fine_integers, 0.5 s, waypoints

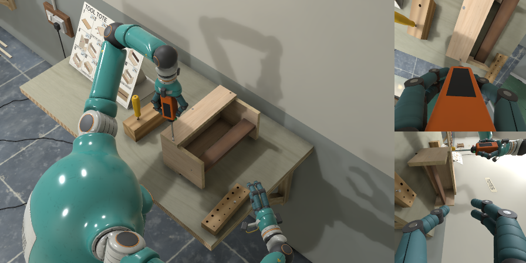R 504 -90 217, -2 100 1, 0 -1 100, 40, tips 0 -29 146, 12 28 147, -12 28 146. L 317 220 332, -1 -1 -100, 78 -62 0, 35, tips 0 26 144, 12 -26 146, -12 -26 146. Base. Camera 120 -968 1605, 15 64 -76, 96 -27 -3
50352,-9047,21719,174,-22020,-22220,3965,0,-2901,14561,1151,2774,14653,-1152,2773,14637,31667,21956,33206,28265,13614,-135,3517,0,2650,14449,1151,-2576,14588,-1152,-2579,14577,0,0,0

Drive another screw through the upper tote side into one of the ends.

50343,-9056,21725,175,-22021,-22221,3983,0,-2882,14555,1152,2868,14644,-1152,2783,14631,31670,21957,33062,28259,13615,-132,1986,0,-983,12732,1151,229,13577,-1152,421,13381,2,2,0
